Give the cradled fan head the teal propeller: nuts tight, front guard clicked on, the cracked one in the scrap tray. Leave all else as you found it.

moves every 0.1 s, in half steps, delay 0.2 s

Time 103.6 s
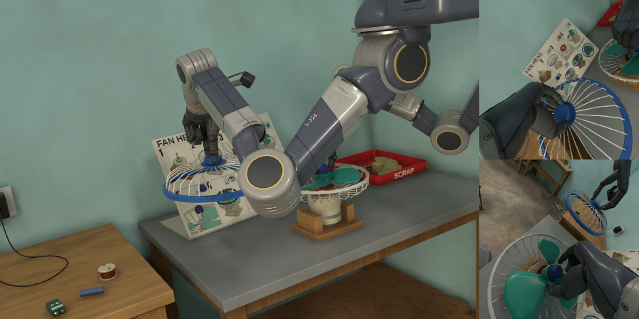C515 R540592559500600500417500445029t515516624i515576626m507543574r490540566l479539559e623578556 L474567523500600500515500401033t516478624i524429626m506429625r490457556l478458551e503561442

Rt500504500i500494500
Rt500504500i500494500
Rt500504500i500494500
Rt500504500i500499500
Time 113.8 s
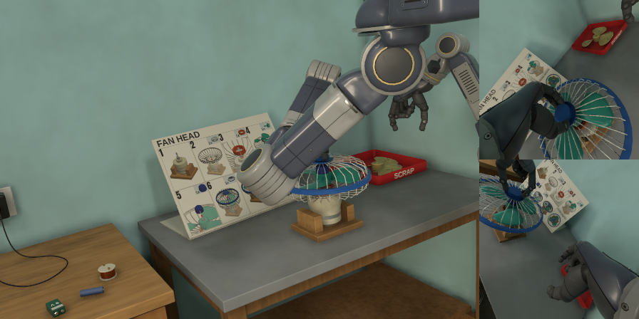C515 R605578586500600500415500552037t515511624i515582625m506544574r490540566l479539560e649592541 L540582559500600501515501401033t516477624i525429626m506428626r490457556l478458551e502567476

L470450463t499517500i499483500m500483500l500502505
L451466442r500502507l500501504
L441478429m500493500
L442486427r500500504l500500502
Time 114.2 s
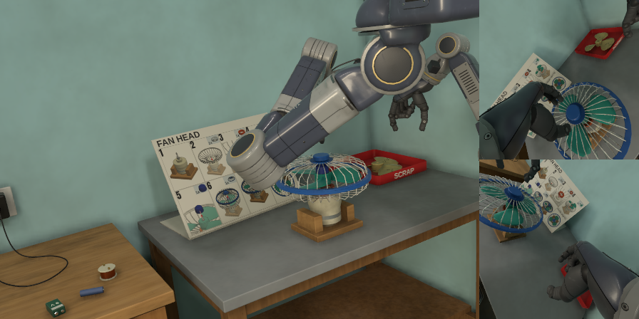C515 R605578586500600500415500552037t515511624i515582625m506544574r490540566l479539560e649592541 L537569554500600501515501401055t515488624i525418626m506417626r490459559l478460554e498561478

L455492444r500500502e508508431
L470496463m500500499r500500502l500500502
L486496483t500499500r500500502
Ll501500501
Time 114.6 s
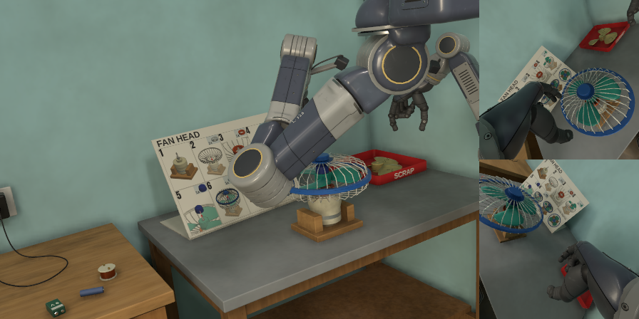C515 R605578585500600500415500552037t515511624i515582625m506544574r490540566l479539560e649592541 L524566539500600501515501401071t515496624i524410626m506410626r490460564l478460557e499564458

Ll501501502
Ll500501501
Ll500501501
hold
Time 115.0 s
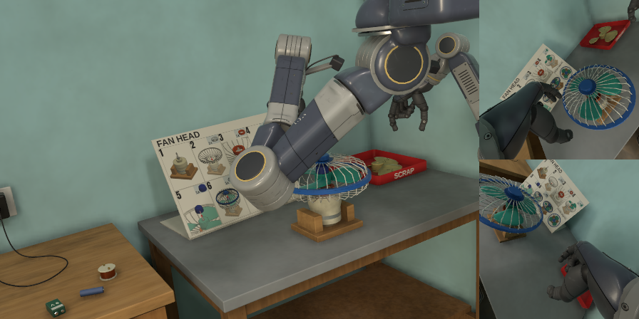C515 R605578586500600500415500552037t515511624i515582625m506544574r490540566l479539560e649592542 L523566538500600501514501401070t515496624i524410626m506410625r490460566l479461559e500564458

hold
hold
hold
hold
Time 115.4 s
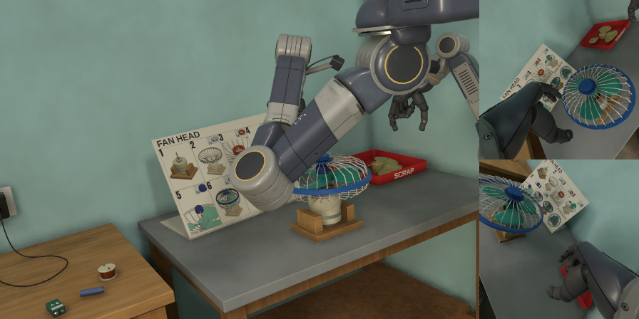C515 R605578585500600500415500552037t515511624i515582625m506544574r490540566l479539560e649592542 L523566538500600501515501401070t515496624i524410626m506410625r490460566l478461560e499564458

hold
hold
hold
hold
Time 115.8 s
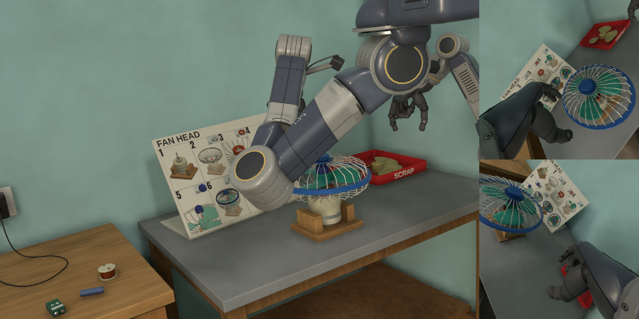C515 R605578586500600500415500552037t515511624i515582625m506544574r490540566l479539560e649592542 L523566538500600501515501401070t515496624i524410626m506410625r490460566l478461560e499564458

done
